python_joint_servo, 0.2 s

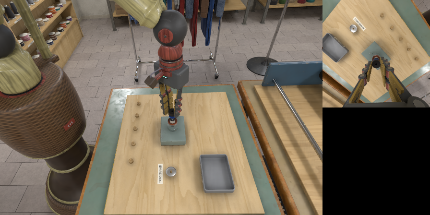R joints -9 23 27 78 0 51 -66, 668 99 137, 0 0 -100, -97 26 0, 25. Torso joints 258. Camera 864 -331 623, -34 62 -71, 90 43 -6
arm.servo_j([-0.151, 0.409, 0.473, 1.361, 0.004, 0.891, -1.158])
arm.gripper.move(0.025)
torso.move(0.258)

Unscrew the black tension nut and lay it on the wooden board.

arm.servo_j([-0.152, 0.408, 0.470, 1.358, 0.002, 0.899, -1.644])
arm.gripper.move(0.022)
